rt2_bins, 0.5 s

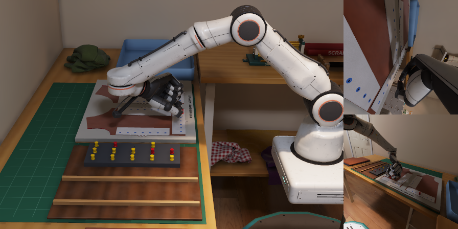R 498 -153 58, -81 1 -58, 0 -100 0, 0, tips 24 53 155, 26 79 157, 9 64 89, -14 61 80, -31 60 72. Base. Camera 547 1293 785, -1 -89 -46, -100 0 1

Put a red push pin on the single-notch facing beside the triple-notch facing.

0 128 128 121 127 128 128 254 128 128 128 128 128 128 128 128 128 128 128 128 128 128 128 128 128 128
